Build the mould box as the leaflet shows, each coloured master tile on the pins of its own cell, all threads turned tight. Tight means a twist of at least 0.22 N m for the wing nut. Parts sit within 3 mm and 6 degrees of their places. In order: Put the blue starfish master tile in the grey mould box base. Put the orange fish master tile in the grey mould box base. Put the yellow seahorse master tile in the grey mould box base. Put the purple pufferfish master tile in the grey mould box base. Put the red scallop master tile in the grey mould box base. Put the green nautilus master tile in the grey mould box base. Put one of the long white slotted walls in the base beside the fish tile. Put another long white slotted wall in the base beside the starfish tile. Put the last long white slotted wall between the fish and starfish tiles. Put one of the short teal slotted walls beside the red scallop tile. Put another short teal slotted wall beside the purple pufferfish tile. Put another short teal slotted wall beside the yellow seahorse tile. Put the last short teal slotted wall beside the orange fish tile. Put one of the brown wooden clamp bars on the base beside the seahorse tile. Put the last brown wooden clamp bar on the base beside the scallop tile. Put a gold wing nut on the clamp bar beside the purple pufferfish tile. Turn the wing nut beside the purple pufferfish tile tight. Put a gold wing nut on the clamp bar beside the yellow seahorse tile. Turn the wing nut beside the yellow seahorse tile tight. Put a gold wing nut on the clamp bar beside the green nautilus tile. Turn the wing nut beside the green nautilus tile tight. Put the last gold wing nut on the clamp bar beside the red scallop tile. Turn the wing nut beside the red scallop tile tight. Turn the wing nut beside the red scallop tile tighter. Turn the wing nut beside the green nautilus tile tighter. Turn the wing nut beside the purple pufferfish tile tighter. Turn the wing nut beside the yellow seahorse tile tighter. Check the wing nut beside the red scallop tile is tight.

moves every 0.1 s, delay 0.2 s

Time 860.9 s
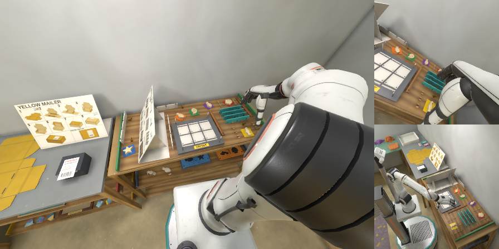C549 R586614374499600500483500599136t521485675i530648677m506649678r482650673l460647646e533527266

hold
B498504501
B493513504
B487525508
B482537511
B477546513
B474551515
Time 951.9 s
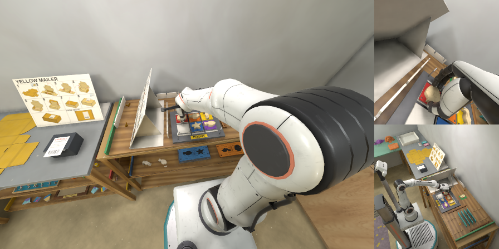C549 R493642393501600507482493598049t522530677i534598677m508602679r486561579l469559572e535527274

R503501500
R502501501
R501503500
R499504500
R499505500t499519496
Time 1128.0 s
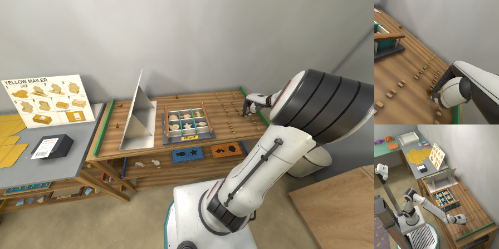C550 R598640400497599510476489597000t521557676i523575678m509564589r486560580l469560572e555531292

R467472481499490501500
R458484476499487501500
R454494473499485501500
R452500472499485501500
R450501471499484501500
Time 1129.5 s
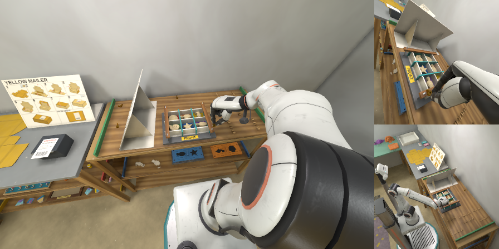C549 R541625366493600507425490565000t521557676i523575678m509564589r486560580l469560572e530527258

R500500500
hold
hold
hold
hold
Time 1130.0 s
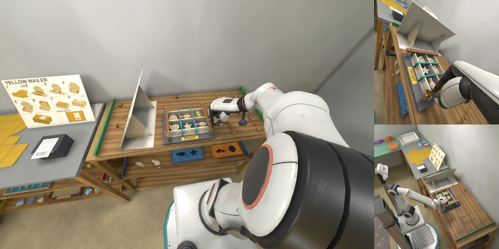C549 R539627364492599507423489563000t521557676i523575678m509564589r486560580l469560572e531527258

R501500500
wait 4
R500501499
R500502499
R500502498
hold
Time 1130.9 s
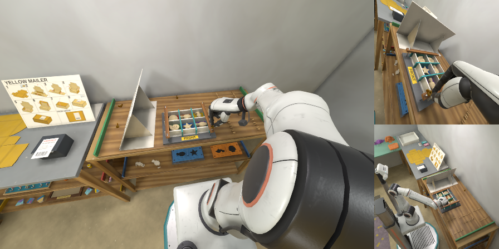C549 R539627364492599506423489563000t521557676i523575678m509564589r486560580l469560572e531527258

R501501500
R502501502
R502501503
hold
R499500501
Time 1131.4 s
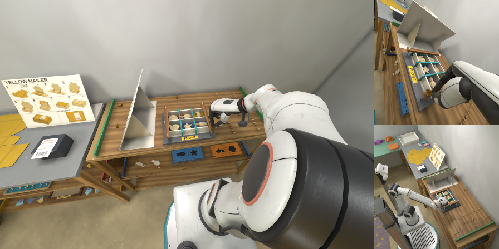C549 R539628364492599506423489563000t521557676i523575678m509564589r486560580l469560572e531527259

R498501499
R498501498
R499501498
R500500498
R501502499
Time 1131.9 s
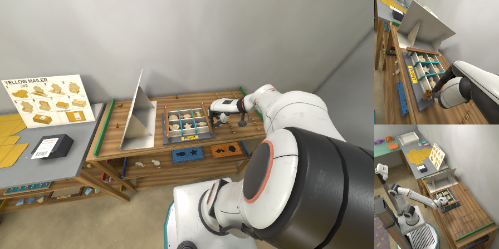C549 R539629365492599506423490563000t521557676i523575678m509564589r486560580l469560572e531527259

R501504500
R501503501
hold
Rt503518494r499501499
hold
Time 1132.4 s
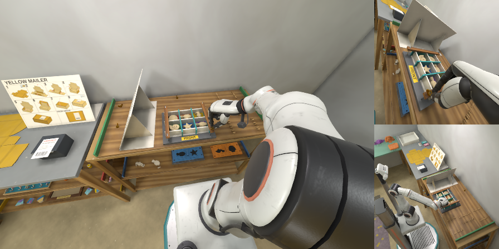C549 R539630364492599506423489563000t521557676i523575679m509564589r486560580l469560572e531527259

Rt503513496i503486495
Rt501505499i501495499r501500500
Rt500499500i500501500
hold
Rt500498499i500502499
Rt500498500
Rt500494500i499507500m500499503r499499502l500499502
Rt500489500i498513499m500500503r500496505
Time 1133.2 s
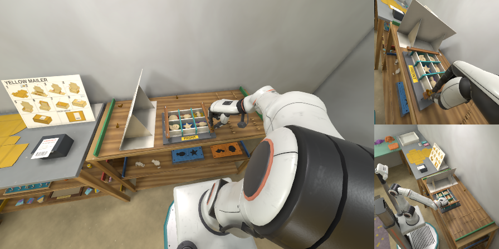C549 R539630364492599507423489563000t521554676i524578678m509564589r486560580l469560572e531527259

Rt500486500i498515500m500499509r500498508l501497507
Rt500491500m500499506r500499506l500498504
Rr500500503l501498507
Rt500499500m500500503r500500503l501499506
Rl501499504
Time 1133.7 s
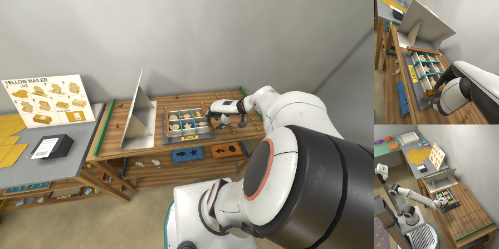C549 R539630365492599506423489563017t521540676i522594678m509562598r486557588l469557578e531527259

Rm500500503r500500503l500500502
Rm500500503r499500503
Ri500499500m499500503
Rm499500503r500500502
R498500498m500500503
R490499493499500499500
R482499489498500498500
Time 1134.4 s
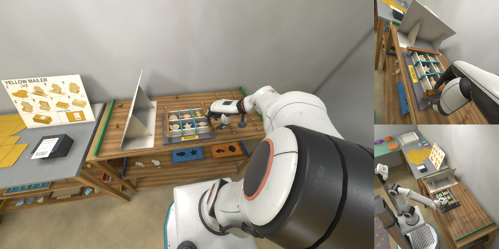C549 R539630365492599506423489563018t521539676i522595678m509561603r486557593l469556584e531527259

R479499493498500497500
R478500500497500497500
R481500509497500498500
R486500515498500499500
R494500519499500499500
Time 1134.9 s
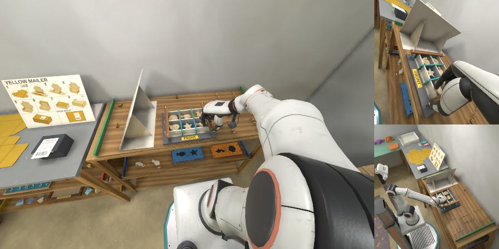C549 R531630362496600503423496564019t520537677i522594678m509561605r486557594l469556584e531528253

R503500520499500498500t500505500
R512500516
R517500510t497504500
R520500501t496501500
R520500493t495498500
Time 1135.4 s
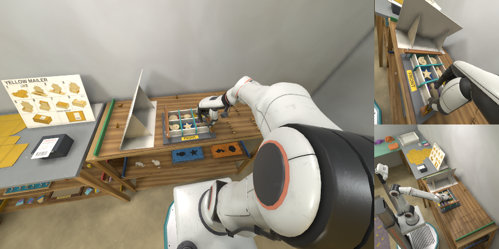C549 R529630370500600498423501564016t525541677i522594678m509561605r486557594l469556584e535527261

R514500485t496495500
R506501480t497493501
R497501480t499492501
R489500484t501493501
R483500491t503495500
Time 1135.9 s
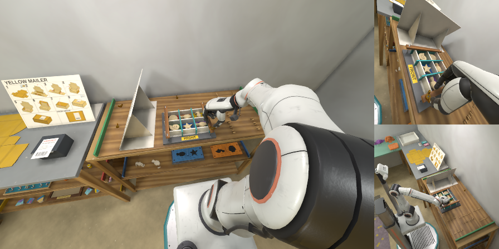C550 R536630366499600500423500564013t518543676i522594678m509561605r486557594l469556584e533527259

R480500499t505498500
R483499508t506501500
R487499515t505504500
R496500518t504507500
R504500519t501509499
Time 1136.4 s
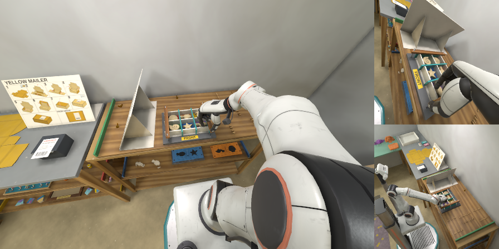C549 R529630363500600499423501564025t520532677i522594678m509561605r486557594l469556584e532528254

R512499515t497508499
R518499510t494507499
R521500501t493503499
R520501492t493499500
R514500484t494495501
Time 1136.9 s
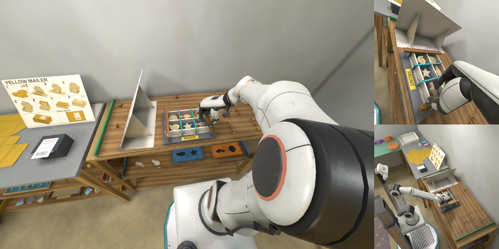C549 R531630371499600499423500564013t526543676i522594678m509561605r486557594l469556584e535527263

R506500481t496492501
R496501481t499491501
R489500484t502492501
R483500491t504495501
R480500500t506498501
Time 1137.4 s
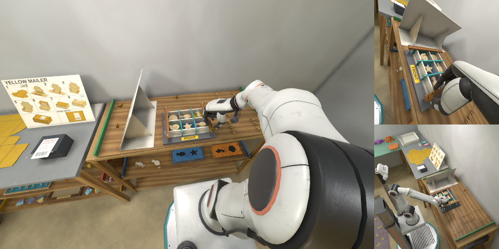C550 R536630365499600500423500564014t517543676i522594678m509561605r486557594l469556584e532527257

R483500509t506501501
R488499515t505504500
R497499519t504507499
R505500519t501508499
R513500515t497509499
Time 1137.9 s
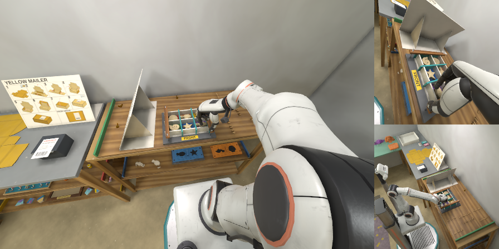C549 R527631365500600499423501564025t523531678i522594678m509561605r486557594l469556584e533528256

R519499509t494507499
R521500500t492503499
R519500491t492498500
R512500484t494495501
R505500481t497492501
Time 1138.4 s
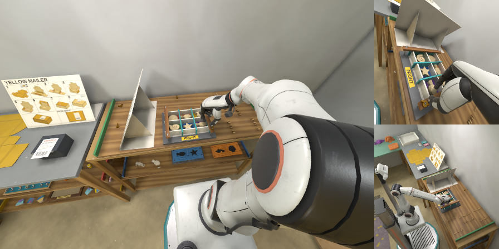C550 R533631370499600499423500564010t524546676i522594678m509561605r486557594l469556584e535527263

R495501481t500491501
R488500485t502492501
R483500492t504494501
R480500500t506498501
R483500510t506501501
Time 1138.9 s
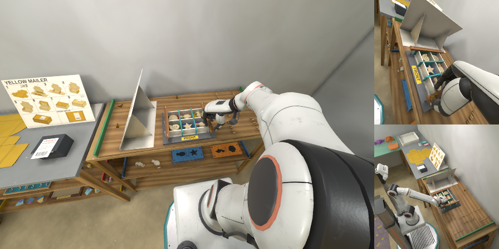C549 R534631362500600500423500564019t516538676i522594678m509561605r486557594l469556584e531528255

R489500516t505504500
R498500519t504507499
R506499519t501509499
R514499515t496509499
R519499508t493507499
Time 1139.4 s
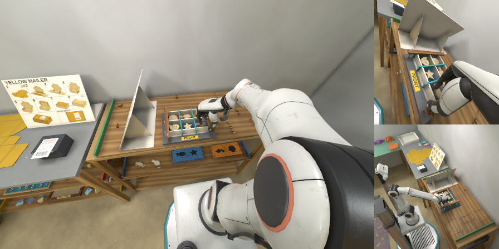C549 R527631367500600498423501564024t527532678i522594678m509561605r486557594l469556584e534527259

R521500499t490505499
R519501491t492499500
R512501484t494495500
R504500480t497493501
R494500481t500492501
